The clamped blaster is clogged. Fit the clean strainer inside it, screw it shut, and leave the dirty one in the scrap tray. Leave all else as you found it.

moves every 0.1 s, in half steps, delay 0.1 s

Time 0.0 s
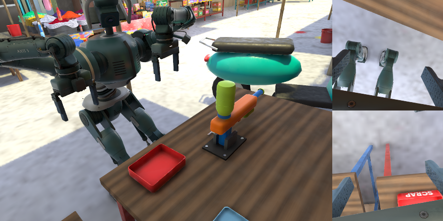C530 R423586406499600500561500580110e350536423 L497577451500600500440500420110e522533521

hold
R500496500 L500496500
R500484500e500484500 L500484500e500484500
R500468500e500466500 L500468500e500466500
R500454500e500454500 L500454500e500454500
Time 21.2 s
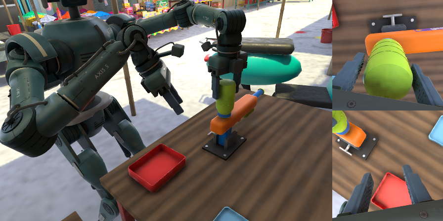C530 R505574379548588498497500400046e425560341 L544578404500600500593500536069e519524475

L500502500500608500500
L500500500500610502500
L500500500500610502500
L500500500498608500500
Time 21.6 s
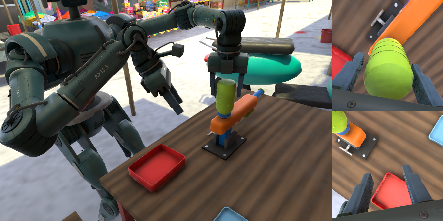C530 R505574379548588498497500400046e425560341 L544578404500600500587500451069e520527475

L500502500498606500500
L500500500500608500500
L500500500500602500460
L500500500500568500460
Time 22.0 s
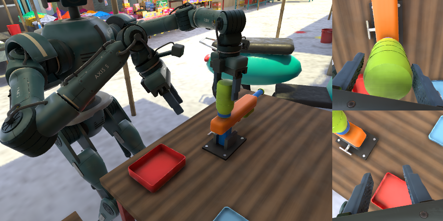C530 R505574379548588498497500400046e425560341 L543579404500600500538500407069e520528476

L502500500500522500460
L500500500500464500460
L500500500500418500490e498488498
L500500500500396500490
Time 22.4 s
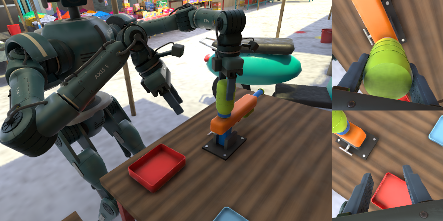C530 R505574379548588498497500400046e425560341 L543579404500600500519500402057e520528476

L500500500500390500490
L500498500502390500500
L500498500500390500500
L500498502500392500500
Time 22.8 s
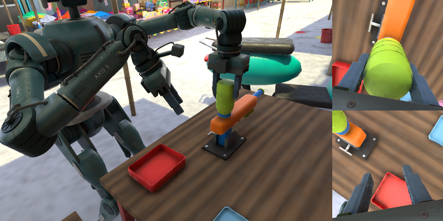C530 R505574379548588498497500400046e425560341 L544579404500600500582500442057e520526476

L500498502502392500500
L498498502502392500500
L498498502500392500500
L498498500500390500500
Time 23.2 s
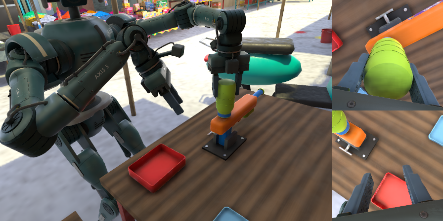C530 R505574379548588498497500400046e425560341 L544578404500600500599500515057e520525476

L498498500502392502500e493488493
L498498500500390502500
L498498500500392500500
L498498500500392502500
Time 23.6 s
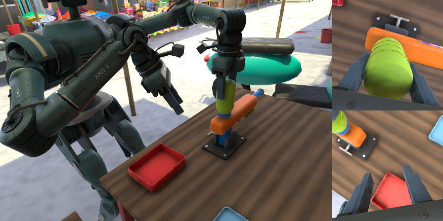C530 R505574379548588498497500400046e425560341 L544578404500600500559500581057e519523475

L498498500500392502500
L496496501500390502500
L496496501500392502500
L496496501500392502500
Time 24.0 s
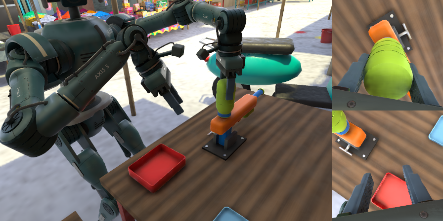C530 R505574379548588498497500400046e425560341 L544578404501600500486500599057e518521475

L498496500500392500500
L498496498500390500500e491484494
L498496498500392500500
L498496498500392500500
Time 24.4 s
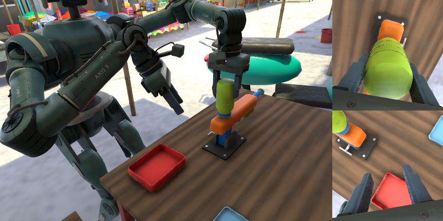C530 R505574379548588498497500400046e425560341 L544578404500600500420500560057e517519475

L498496498500398500500
L498496498500436500500
L498496498500474500500
hold
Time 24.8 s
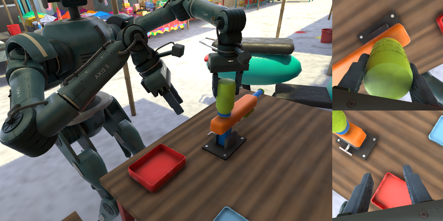C530 R505574379548588498497500400046e425560341 L544578404500600500400500499057e516517474

hold
L500500500500500500500
hold
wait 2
L498498498500546500512
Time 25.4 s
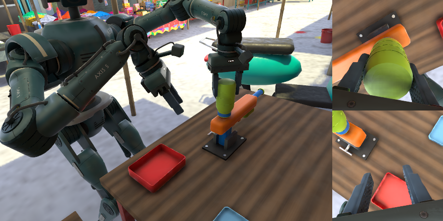C530 R505574379548588498497500400046e425560341 L544578404500600500400500495057e516517474

L498496498500590500500
L498498498500610500500
L502500502500608500500
L502500502500608500500
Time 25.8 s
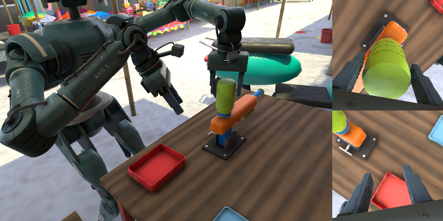C530 R505574379548588498497500400046e425560341 L543577404500600500410500544069e517518474

L500500500500606500500
L500502500500608500500
L500502500500608500500
L500500500500608500500
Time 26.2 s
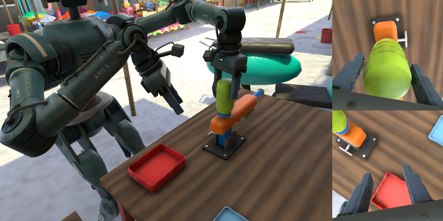C530 R505574379548588498497500400046e425560341 L543578404500600500467500594069e518521475

L500500500500610500500
L500500500500608500500
L500500500500606500500
L500502500500608500500
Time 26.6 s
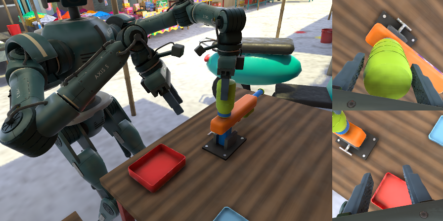C530 R505574379548588498497500400046e425560341 L544578404500600500542500591069e519523475

L500500500500608500500e500500500
L500500500500608500500
L500498500500610500500
L500502500500610500500
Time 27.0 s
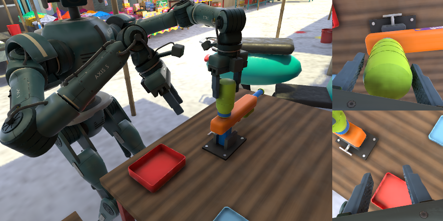C530 R505574379548588498497500400046e425560341 L544578404500600500594500535069e519524475

L502500500500610500500
L500500500500608500500
L500500500500608500500
L500502500500608502500
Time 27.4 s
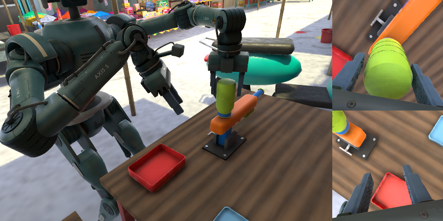C530 R505574379548588498497500400046e425560341 L544578404501600500591500459069e520526476

L500502500500606502500
L500500500500608500500
L500500500500602500460
L500500500500568500460
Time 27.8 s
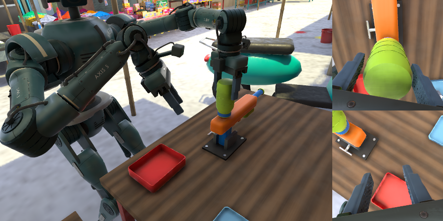C530 R505574379548588498497500400046e425560341 L544578404500600500537500407069e520528476

L500502500500522500460
L500500500500464500460
L500500500500418500490
L500498500500396500490e498488498
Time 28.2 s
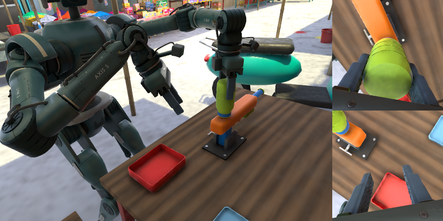C530 R505574379548588498497500400046e425560341 L544578404500600500518500402056e520528475

L500498500500392500490
L500498500500390500500
L500498500500392500500
L500498500500390500500
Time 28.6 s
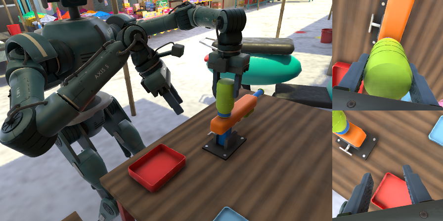C530 R505574379548588498497500400046e425560341 L544578404500600500581500441056e520526476

L500498500500392500500
L498498500500390500500
L498498500502392500500
L498498500502390500500
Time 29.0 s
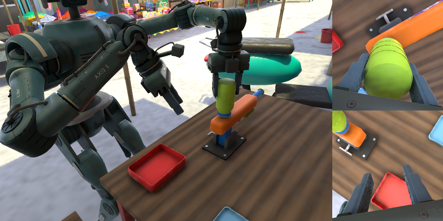C530 R505574379548588498497500400046e425560341 L544578404500600500599500515056e520525476

L498498500500392500500e495484497
L498498500502392500500
L498498500502392500500
L498496500500392500500
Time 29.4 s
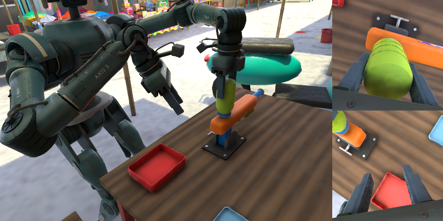C530 R505574379548588498497500400046e425560341 L544578404500600500560500580056e519523475

L498496500502392500500
L498496500502390502500
L498496500500390500500
L498496500500392500500
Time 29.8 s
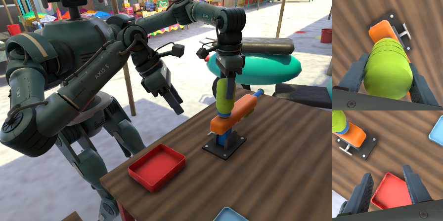C530 R505574379548588498497500400046e425560341 L544578404500600500486500599056e518521475

L498496500500390502500
L498496500500392502500
L498496500500392502500
L498496500500390502500
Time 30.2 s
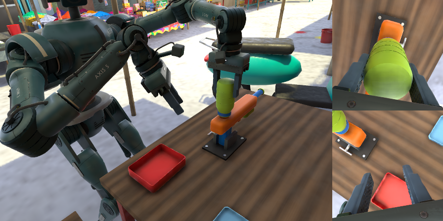C530 R505574379548588498497500400046e425560341 L544577404501600500421501561056e517519475

L498498500500398500500e491484494
L500500500500436500500
hold
L500500500500496502500
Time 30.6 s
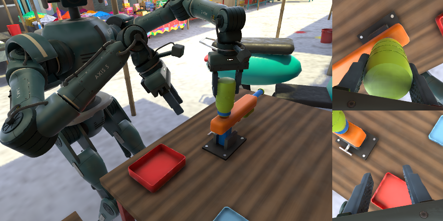C530 R505574379548588498497500400046e425560341 L544577404501600500400501498056e516517474

hold
hold
L500486500
L500470500
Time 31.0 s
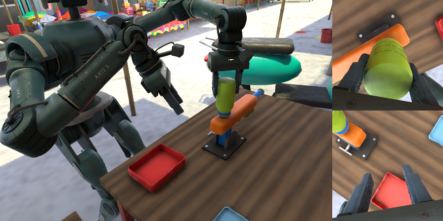C530 R505574379548588498497500400046e425560341 L544577404500600500400500497056e516517474

L500448500
R500500502 L501434504500502498500
R510500508 L509440516500506500500
R522502516 L521456533500512500500
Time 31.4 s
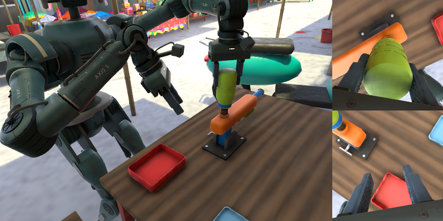C530 R505574379548588498497500400046e425560341 L544567404500600500400500497056e514513474

R543510530 L536478556500520500500
R560518543 L545488575500526500500
R572526553 L551496584500528500500
R576528554 L548496576500528500500
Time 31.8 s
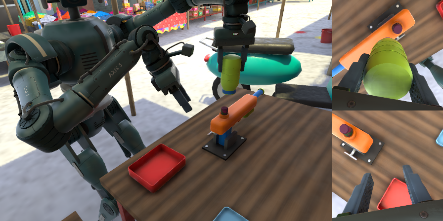C530 R513576385548588499497500400046e433561346 L550561415500600500401500510056e517511482

R576528554 L536496556502522500500
R574528555 L521496537502514500500
R572530553 L510498518
R567528548
